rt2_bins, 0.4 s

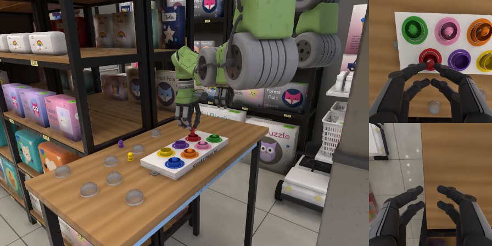R 483 -416 80, 0 0 -100, 0 100 0, 27, tips 18 -22 147, 18 21 147, -18 22 147, -18 -22 147. L 450 -76 74, -7 0 -100, -1 100 0, 13, tips 18 14 147, 18 -15 147, -18 -8 144, -18 8 145. Base. Camera -102 649 403, 59 -74 -33, -79 -62 -2

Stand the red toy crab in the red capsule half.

0 128 128 128 128 128 128 200 128 128 128 128 128 128 128 128 128 128 128 128 126 128 117 128 128 128 254 128 128 128 128 128 128 128 128 128 128 128 128 128 128 128
